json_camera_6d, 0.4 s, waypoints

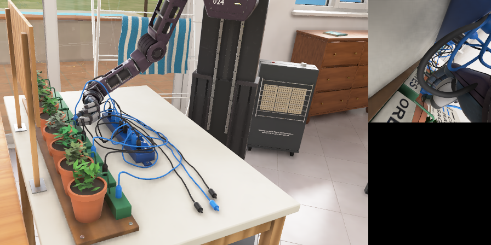R -338 -6 1120, -54 38 -75, 84 29 -46, 9, tips 12 28 104, 20 49 104, 4 50 105, -9 36 47, -18 35 42. Base. Camera 536, 9 -91 -40
{"arm": {"position": [-0.338, -0.006, 1.120], "rotation": [-0.043, 0.877, 0.479, 0.839, 0.292, -0.459], "gripper": 0.009, "thumb": [0.012, 0.028, 0.104], "index": [0.020, 0.049, 0.104], "middle": [0.004, 0.050, 0.105], "ring": [-0.009, 0.036, 0.047], "little": [-0.018, 0.035, 0.042]}, "base": [0.000, 0.000, 0.000]}

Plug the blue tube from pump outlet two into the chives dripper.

{"arm": {"position": [-0.338, -0.007, 1.120], "rotation": [-0.041, 0.875, 0.482, 0.839, 0.292, -0.460], "gripper": 0.011, "thumb": [0.012, 0.026, 0.104], "index": [0.019, 0.052, 0.105], "middle": [0.004, 0.052, 0.105], "ring": [-0.009, 0.036, 0.046], "little": [-0.018, 0.035, 0.042]}, "base": [0.000, 0.000, 0.000]}
